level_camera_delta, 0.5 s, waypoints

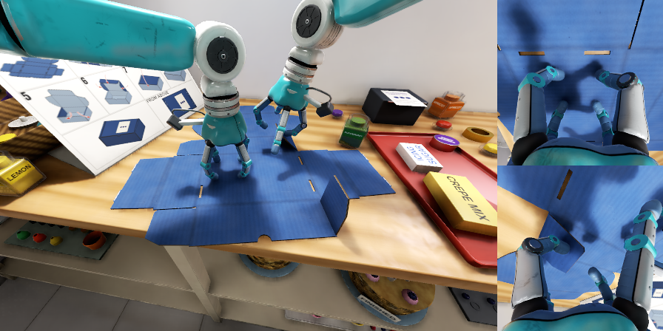R 64 228 389, -24 97 4, -96 -24 14, 42, tips 0 -28 113, 94 0 111, 0 27 111, -94 0 111. L -44 260 298, 1 100 0, -75 1 66, 62, tips 0 38 123, 38 0 123, 0 -38 123, -38 0 123. Base. Head 0 41. Camera 276, 0 66 75, 100 0 0

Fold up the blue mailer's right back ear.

R475529494500477508499t500500499i503500497m500500500r497500497 L499514499499500500501t500501500i496500501m500500500r496500502 B500500500
